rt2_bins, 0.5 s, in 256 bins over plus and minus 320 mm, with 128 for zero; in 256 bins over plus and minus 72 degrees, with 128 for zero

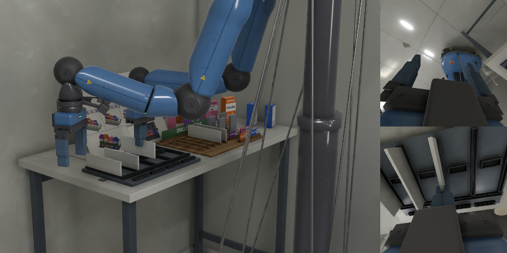R 481 -167 77, 0 0 -100, -41 -91 0, 5. L 495 327 176, 0 0 -100, 0 -100 0, 94. Base. Camera -177 1686 640, 24 -94 -25, -97 -25 0

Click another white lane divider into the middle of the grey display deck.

0 128 128 120 127 128 128 255 128 128 128 128 128 128 0 128 128 128
